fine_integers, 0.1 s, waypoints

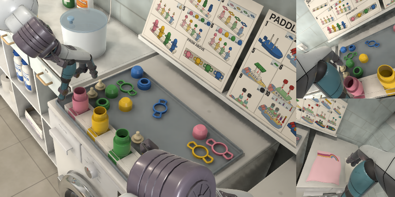R 770 -378 304, 1 0 -100, 100 0 1, 119, tips 21 -14 152, 30 130 154, 6 130 154. L 606 292 134, 2 0 -100, -79 -61 -1, 85, tips 22 13 152, 22 -130 153, 9 -54 93. Camera 531 -653 912, 23 71 -66, 96 -26 6
76970,-37787,30355,22183,22205,71,11900,2129,-1356,15192,2994,12963,15359,574,13031,15450,60624,29205,13363,-28119,13844,-248,8500,2176,1350,15197,2162,-12968,15264,881,-5413,9324

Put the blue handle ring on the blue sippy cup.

77014,-37802,30339,22216,22219,-2,11900,2125,-1353,15192,2996,12954,15362,572,13023,15453,60627,29214,13360,-28119,13845,-248,8493,2187,1374,15205,2134,-12903,15266,893,-5397,9287
